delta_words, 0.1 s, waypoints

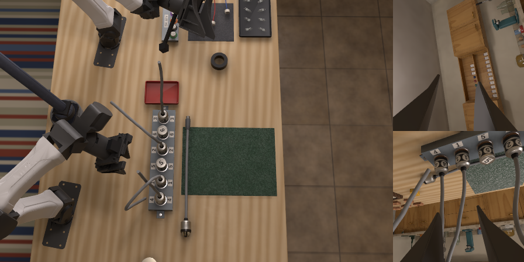R -206 1410 423, 69 71 -17, 19 6 98, 44. L 22 1312 770, 74 -31 -60, 58 75 32, 45. Camera 2390, 0 94 35, 100 0 0

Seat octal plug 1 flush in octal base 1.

done
